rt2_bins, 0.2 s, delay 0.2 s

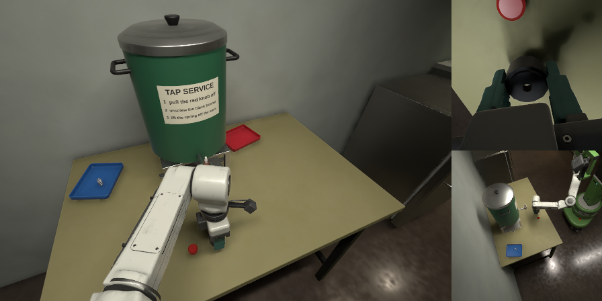R 802 91 46, -1 0 -100, 100 -6 -1, 43. Base. Head -20 40. Camera 522 166 606, 72 -26 -64, -34 -94 0

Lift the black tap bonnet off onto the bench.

0 128 128 123 128 128 128 173 128 128 128 128 128
